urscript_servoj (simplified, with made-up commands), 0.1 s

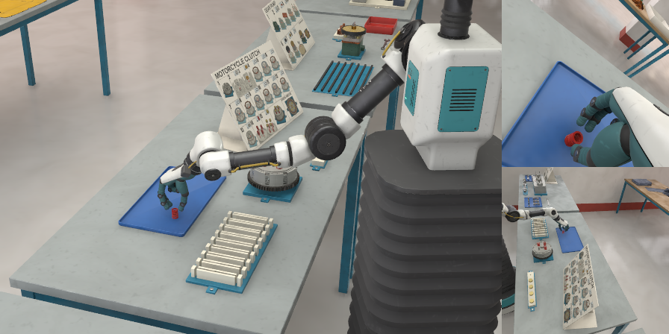R joints 38 -5 45 -26 -52 37, 643 -219 43, 0 0 -100, 91 -42 0, 24, tips 15 28 125, 24 67 125, 6 67 126, -10 41 66, -21 39 60. Torso joints 449. Base. Camera 517 1468 1054, -5 -88 -47, -100 5 1
servoj([0.6661, -0.0918, 0.7915, -0.4473, -0.9082, 0.6500])
rq_move(190)
set_thumb([0.015, 0.028, 0.125])
set_index([0.024, 0.067, 0.125])
set_middle([0.006, 0.067, 0.126])
set_ring([-0.010, 0.041, 0.066])
set_little([-0.021, 0.039, 0.060])
set_torso([0.449])
set_base([0.000, 0.000, 0.0000])

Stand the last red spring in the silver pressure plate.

servoj([0.6734, -0.0903, 0.7357, -0.4629, -0.8622, 0.6782])
rq_move(216)
set_thumb([0.015, 0.034, 0.125])
set_index([0.024, 0.062, 0.125])
set_middle([0.006, 0.061, 0.126])
set_little([-0.021, 0.039, 0.059])
set_base([0.000, 0.000, -0.0002])
